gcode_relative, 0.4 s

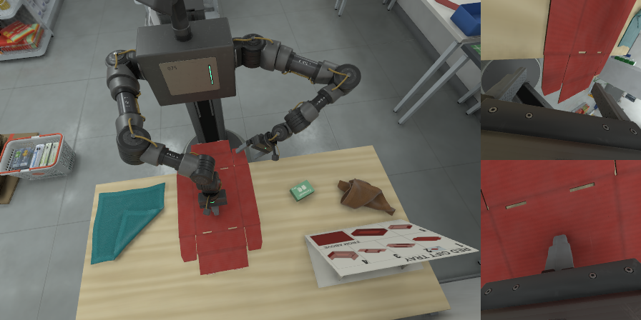R 610 11 17, 32 0 -95, 0 -100 0, 0. L 369 189 52, 0 -71 -71, 0 -71 71, 110. Base. Camera 874 98 995, -45 5 -89, 15 99 -2

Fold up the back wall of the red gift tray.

T1 G91 G1 X-15.8 Y-0.3 Z0.0
